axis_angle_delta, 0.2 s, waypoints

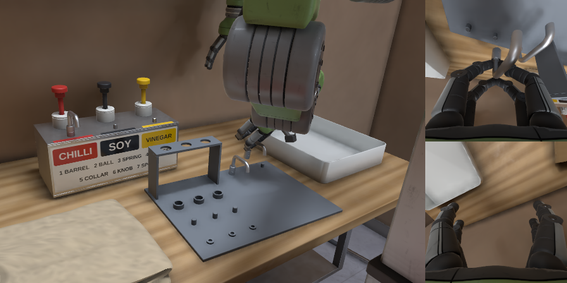R 718 -234 257, 0 0 -100, 39 92 0, 126, tips 18 -74 147, 18 74 147, -18 74 147, -18 -74 147. L 478 -120 98, 59 12 -80, -24 97 -4, 4, tips 18 9 146, 18 -11 145, -18 -5 145, -18 5 145. Base. Camera -247 537 501, 74 -55 -39, -57 -82 6

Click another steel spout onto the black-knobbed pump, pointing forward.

right position: 0.0 0.0 0.0; rotation: -0.96 -0.27 -0.09 0.1
left position: 1.2 2.7 3.9; rotation: 0.47 0.70 0.54 0.9; gripper: 0.0; thumb: 0.0 -1.5 -0.8; index: 0.0 2.2 -1.1; middle: 0.0 2.1 -1.2; ring: 0.0 -2.1 -1.2
base: 0.0 0.0 0.0
